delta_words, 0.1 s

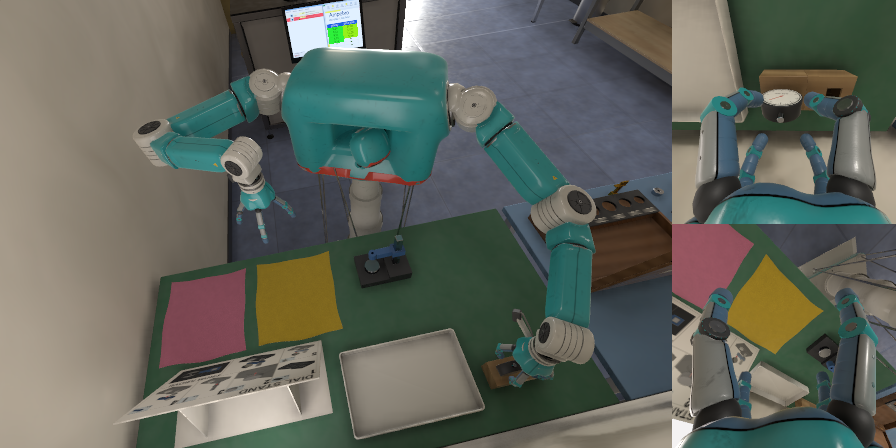R -237 673 515, 0 100 -1, 99 0 11, 126, tips 0 -73 123, 72 0 123, 0 72 123, -72 0 123. L 383 851 170, -1 100 0, 56 0 83, 61, tips 0 37 123, 38 0 123, 0 -37 124, -38 0 123. Base. Camera 980, -6 81 58, 100 7 0

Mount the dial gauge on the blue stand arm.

R right 0i500500500r500500500 L left 3 down 26 near 1 tipaway 0 close 9t500495500i495500500m500506500r505500500 B500500500
